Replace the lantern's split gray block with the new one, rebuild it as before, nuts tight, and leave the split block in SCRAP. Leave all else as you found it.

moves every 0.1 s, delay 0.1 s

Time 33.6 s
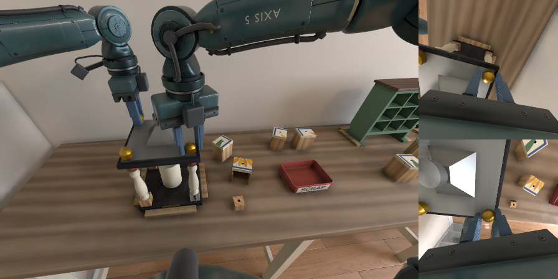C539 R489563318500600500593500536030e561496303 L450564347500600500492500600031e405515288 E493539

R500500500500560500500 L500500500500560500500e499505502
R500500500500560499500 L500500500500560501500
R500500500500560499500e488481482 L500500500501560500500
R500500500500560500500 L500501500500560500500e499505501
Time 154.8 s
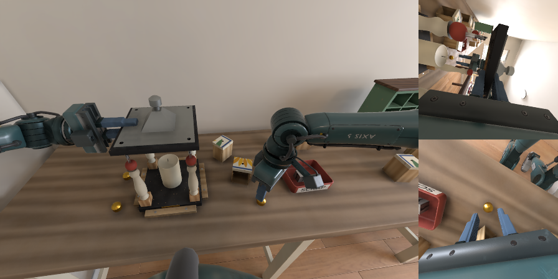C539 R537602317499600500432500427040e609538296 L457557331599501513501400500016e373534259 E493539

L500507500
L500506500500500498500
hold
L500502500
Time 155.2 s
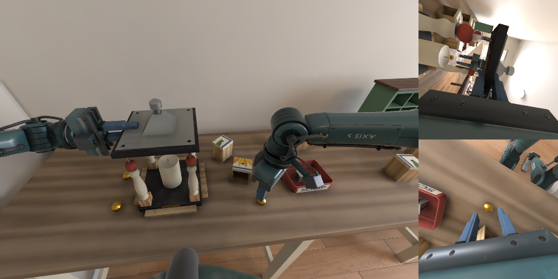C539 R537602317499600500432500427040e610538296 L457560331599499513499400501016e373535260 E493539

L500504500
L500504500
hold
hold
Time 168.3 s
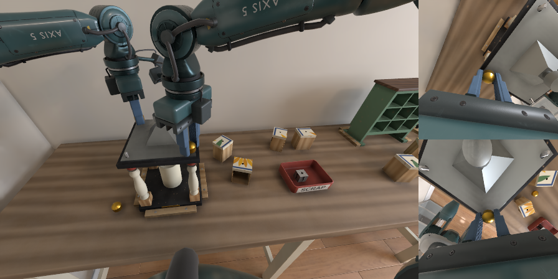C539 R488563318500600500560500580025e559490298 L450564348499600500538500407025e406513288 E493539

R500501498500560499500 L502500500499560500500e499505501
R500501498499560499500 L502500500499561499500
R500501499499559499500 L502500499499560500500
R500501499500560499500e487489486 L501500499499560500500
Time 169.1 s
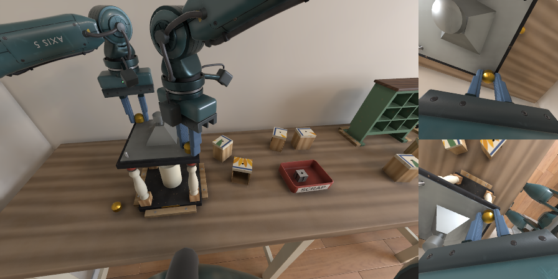C539 R488563318500600500565501424025e551480287 L450564348500600501402500482025e405519289 E493539

R499501499499535499500 L500500499499536501500
R499501499499513500500
L500500499
hold
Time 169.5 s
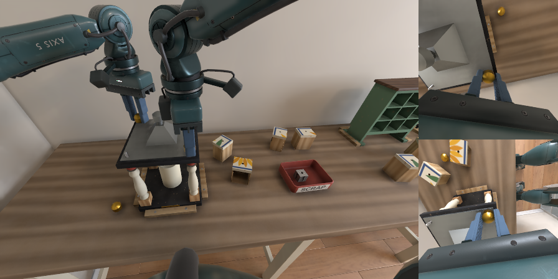C539 R488563318500600500517500401025e549479285 L450564348500600500407500536025e405520290 E493539

R499501499500495500510 L500501499500496500510
R500501499500474500506 L500501499500475500506
R500501500499452500500 L500500500500452500500e502493499
R500500501499441501500 L500499501500442500500
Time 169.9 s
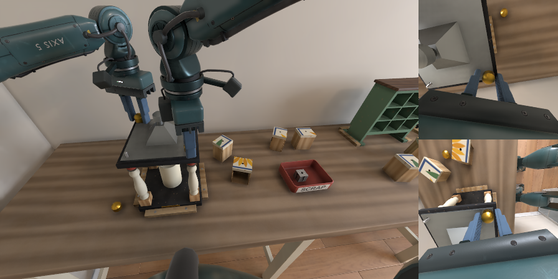C539 R488563318501600501532500405031e550480287 L451564348500600500402500521031e405520290 E493539

R500500501500440501500 L500500500500440500500
R500500501500440501500 L500500500500439500500
R500500500500440501500 L500500500500439500500e502492499
R500500500500439501500 L500500500500439500500
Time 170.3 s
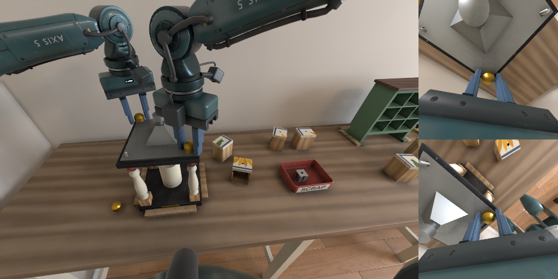C539 R488563318500600500593500464031e557487296 L451564348500600500421500438031e405518289 E493539

R500500500500439500500e507515513 L500500500501440500500
R500500501500440500500 L500500500501440500500
R500500501500440500500 L500500500500439500500
R500500500500440501500 L500500500500439500500e503492498
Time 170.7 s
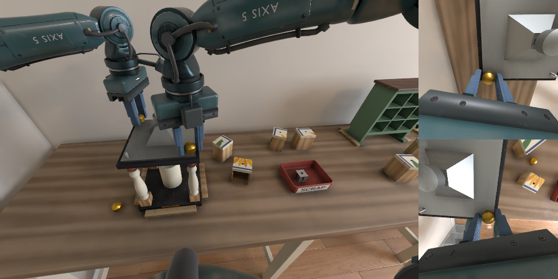C539 R488564318500600500586500551031e561495302 L450564348500600500499500400031e406515288 E493539

R500500500500440501500 L500500500501440500500
R500500500500440500500e504514508 L500500500501440500500
R500500500500440500500 L500500500500440500500
R500500500500440500500 L500500500500440500500e504490497
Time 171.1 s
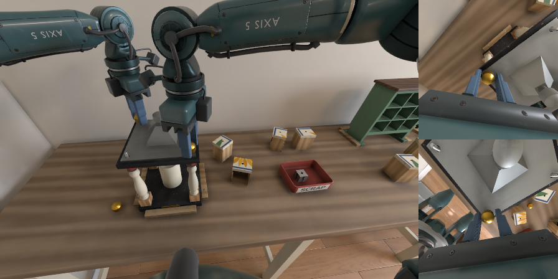C539 R488564318500600500514500599031e563502306 L451564348500600500578500437031e407512287 E493539

R500500500500440500500 L500500500501440500500
R500500500500439500500 L500500500501439500500
R500500500500439500500e501513506 L500500500501439500500
R500501500499440500500 L500500500501439500500
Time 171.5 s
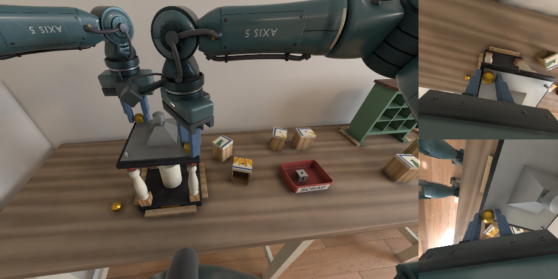C539 R488563318500600501432500573031e563509310 L450564348500600500598500521031e408508286 E493539

R500500500499440500500 L500500500500440500500
R500500500500439500500e500511505 L500500500500440500500e507489497
R500500500500440500500 L500500500501440500500
R500500499500440500500 L500499499501439500500
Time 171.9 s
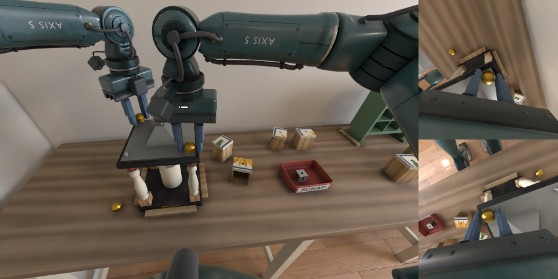C539 R489564318500600500400500492031e564514312 L451565348500600500545500590031e411504285 E493539

R500500500500448500489 L500500500500448499489
R500501500500489500500e501500500 L500500501500489500500
R500501501500534500500 L500500500500534500500
R500501500500556500500 L499500501500557500500
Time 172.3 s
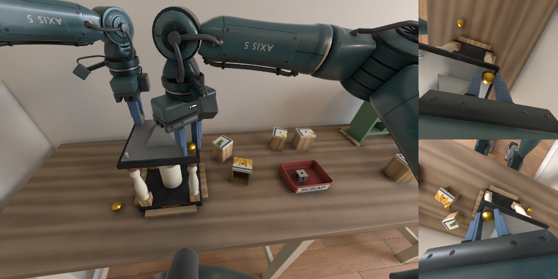C539 R488564318500600500422500437025e563517314 L451564348500600500486500599025e412501284 E493539

R500501500500561500493 L500500501499561500500e496509503
R500501500500561500504e501486494 L500500501500561500493
R500501500500560500500 L500500501500561500504
R500501500500560500500 L500500501500560500500
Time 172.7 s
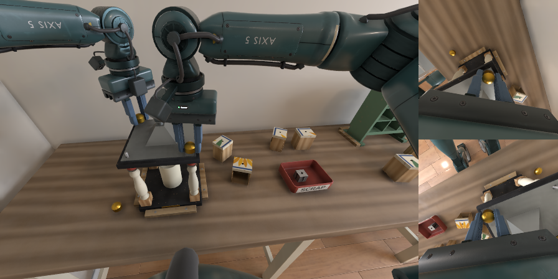C539 R488564318500600500402500518025e564512312 L451564348500600500566500575025e410505285 E493539

R500501500500561500500e499486494 L500500501500560500500
R500501500500561500500 L500500501499561500500
R500501500500561500500 L500500501499561500500
R500501500500560500500e497484491 L500500501500560500500
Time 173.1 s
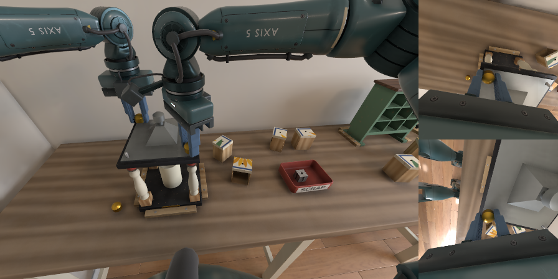C539 R489564318500600500453500588025e564507309 L451565348500600500600500495025e407510287 E493539

R500501500500560499500 L500500501500560500500e498505501
R500501500500561499500 L500500501500561500500
R500501500500560500500 L501500501500561500500
R500501501500560500500 L501500501500560500500
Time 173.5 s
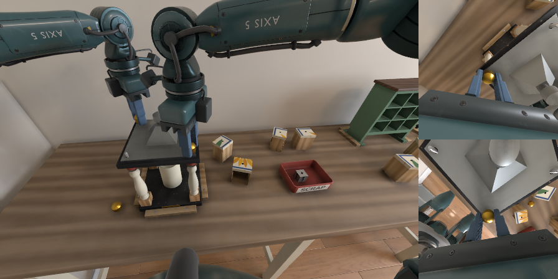C539 R489564318500600500540500592025e562500305 L450565348500600500559500419025e406513288 E493539

R500501501500560500500e493482488 L501500500500560500500
R500501501500560500500 L501500500499561500500
R500501501500561499500 L501500500499561500500
R500501501500561499500 L501500500499561500500e500504501
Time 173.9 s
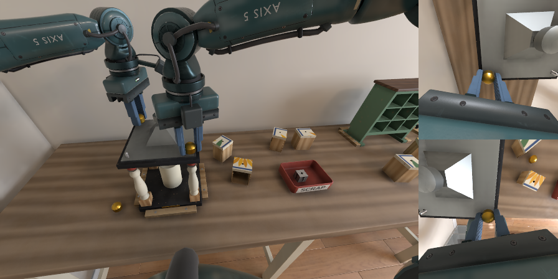C539 R489564318500600500593500538025e560493300 L450565348500600500485500401025e405516289 E493539

R500501501500560499500 L501500500499561500500
R500501501500560499500e486482482 L501500500499560500500
R500501500500560499500 L501500500499560500500
R501501500500560499500 L500500500499561501500
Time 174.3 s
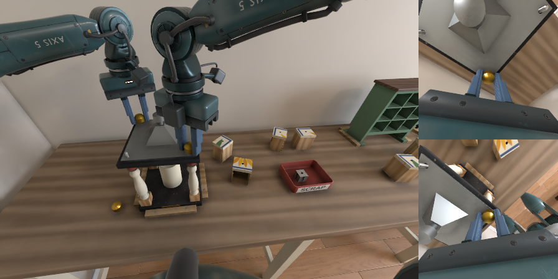C539 R488564318499600500581500441025e556485294 L450565348500600500408500461025e405518289 E493539

R501501500500556499500 L500500500500557501500
R501501500500536499500 L500500500500536500500
hold
R501501500500502499500
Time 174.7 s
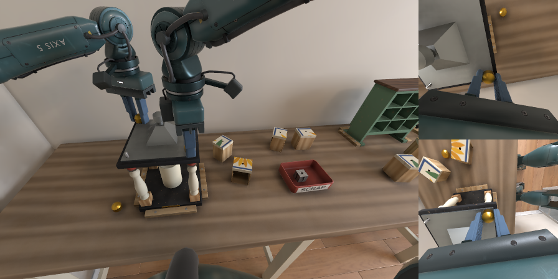C539 R488564318499600500519501402025e551480287 L451565348500600500406500534025e405521290 E493539

hold
hold
hold
hold
R501501500500474499510 L500500500500475500510e501495499
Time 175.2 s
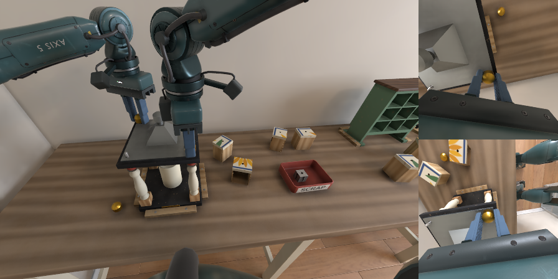C539 R488564318499600500517501401025e550479286 L450565348500600500406500535025e405521290 E493539

R501501500500449500506 L500500500500450500506
R501501500500439500500 L501500500500440500500
R500500500500439500500 L501500500500440500500
R499500500500440500500e511516517 L500500500500440500500e501492498
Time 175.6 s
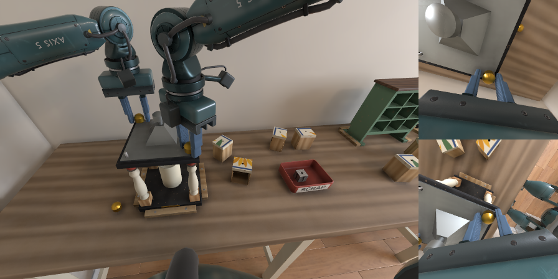C539 R489564318500600500569500427031e555484292 L451564348500600500402500478031e405519289 E493539

R500500501500440501500 L500500500500440500500
R500500500500440500500 L500500500501439500500
R500500500500439500500 L500500500501439500500
R500499500500440500500e506516512 L499500500500440500500
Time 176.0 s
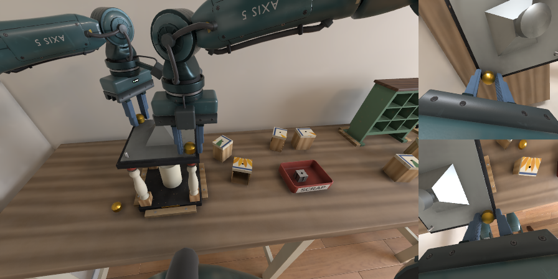C539 R488564318500600500598500520031e559492300 L451565348500600500466500406031e405517289 E493539

R500500500500440500500 L500500500500440500500
R500500500500440500500 L500500500501439500500e502491497
R500500501499440501500 L500500500501439500500
R500500501499440501500e504515509 L500499500501439500500
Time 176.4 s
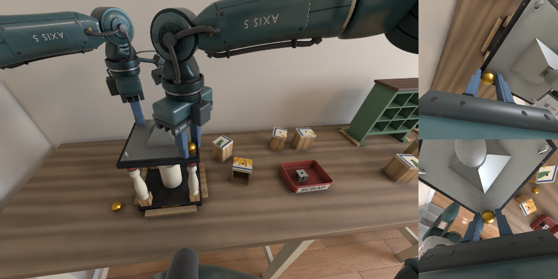C539 R489564318500600500546499589031e562499305 L451564348500600500553500415031e406514288 E493539

R500500500500440500500 L500500500500440500500
R500500499501439500500 L500500500500440500500
R500500500500439500500 L500500500501440500500e503490496
R500500501500440500500 L500500500501439500500
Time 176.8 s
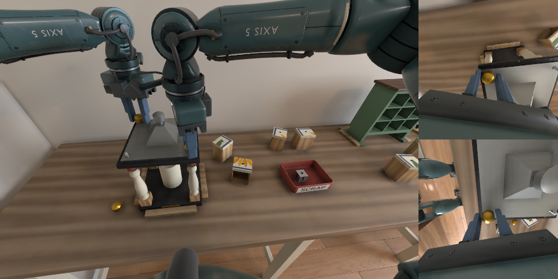C539 R489564318500600501459500591031e563506309 L451565348500600500599500487031e407511287 E493539

R500500500500440500500e501512505 L500500500501439500500
R500501500500439500500 L500500500500439500500
R500500500499439500500 L500500500500439500500
R500500500499440500500e500511505 L500500500501440500500e505488496
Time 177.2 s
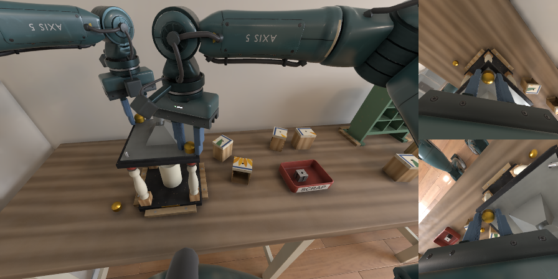C539 R489564318500600500403500525031e564511311 L451564348500600500571500570031e409506286 E493539

R500500500500440500500 L500500500501440500500
R500500500500440500500 L500499500500440500500
R500501500500448500489 L499500500500448500489
R500500500500489500500 L499500500500489500500
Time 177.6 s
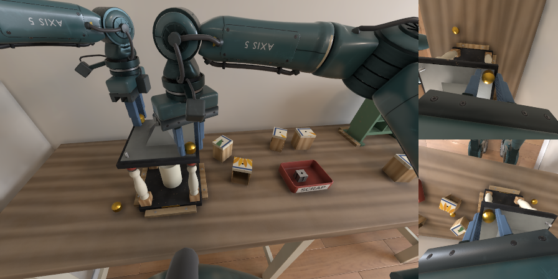C539 R489564318500600500413500450031e563517314 L451565348500600500501500600031e412502285 E493539

R500500499500534500500e501491497 L501500500500534500500
R501500500500557500500 L501500501500557500500
R501500500500561500500 L501500500500561500500
R500500500500560500494e500486495 L501500500499561500494e495509502
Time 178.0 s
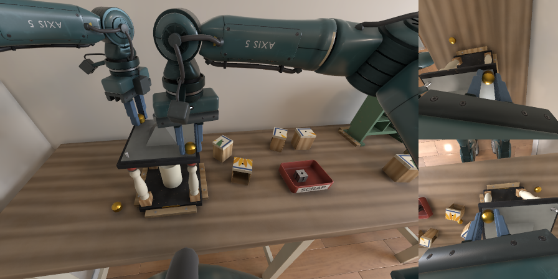C539 R489564318500600500401500485025e564516313 L451565348500600500537500593025e411504285 E493539

R500500500500560499500 L501500500499561500500
R500500500500561499500 L501500500499561500500
R500500500500561500500 L501500500499561500500
R500500500500561500500e498484492 L501500500499561500500e497508502
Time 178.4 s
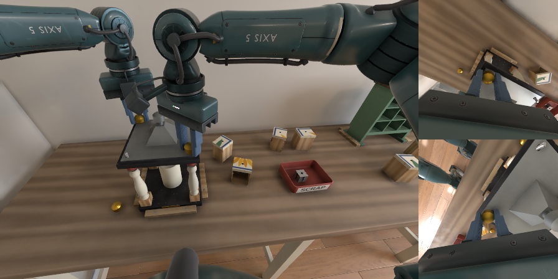C539 R489564318500600500426500568025e564510311 L450565348500600500596500529025e408508286 E493539

R500500500500561499500 L500500500499561500500
R500500500500560499500 L500500500499561500500
R500500500500560500500 L500500500499560500500
R499500500500561500500e496483490 L500500500500560500500e497506502
